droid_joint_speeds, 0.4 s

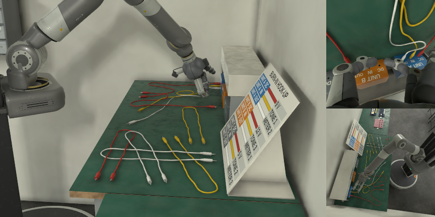R joints 24 44 27 94 -59 24 -20, 788 -56 44, 51 -4 -86, 55 78 29, 15, tips 0 -20 158, 30 125 157, 0 18 160, -30 125 156. Torso joints 677. Base. Camera -120 -1391 560, 43 83 -35, 89 -46 0

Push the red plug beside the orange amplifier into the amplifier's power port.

[0.00, -0.14, -0.20, 0.14, -0.09, 0.17, -0.07, 0.90, 0.000, 0.000, 0.000, 0.000, 0.000, 0.000, 0.000, 0.000, 0.000, 0.000, 0.000, 0.000, 0.000, 0.000, 0.000, 0.000]
